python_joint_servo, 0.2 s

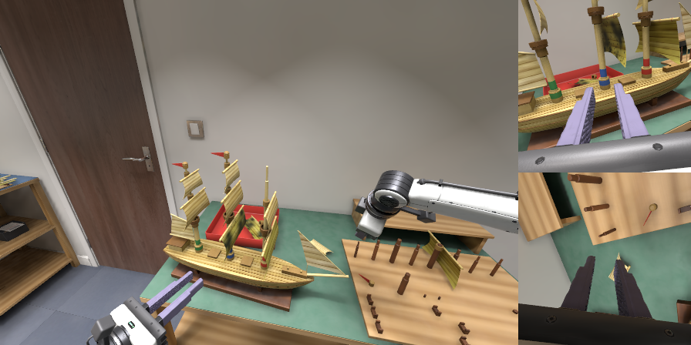R joints 97 60 -102 97 62 -71 0, 597 -406 211, 48 -25 -84, -55 66 -51, 29. L joints 10 43 -38 104 -43 4 83, 546 106 145, 75 -66 -9, -66 -75 0, 30. Torso joints 387. Base. Camera 162 -14 621, 91 -14 -40, -15 -99 0
right.servo_j([1.695, 1.053, -1.779, 1.689, 1.080, -1.234, 0.000])
right.gripper.move(0.029)
left.servo_j([0.181, 0.754, -0.666, 1.808, -0.754, 0.075, 1.444])
left.gripper.move(0.030)
torso.move(0.387)
base.move(0.000, 0.000, 0.000)

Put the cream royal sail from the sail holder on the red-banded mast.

right.servo_j([1.670, 1.041, -1.745, 1.649, 1.138, -1.270, 0.213])
left.servo_j([0.182, 0.755, -0.667, 1.809, -0.754, 0.075, 1.445])
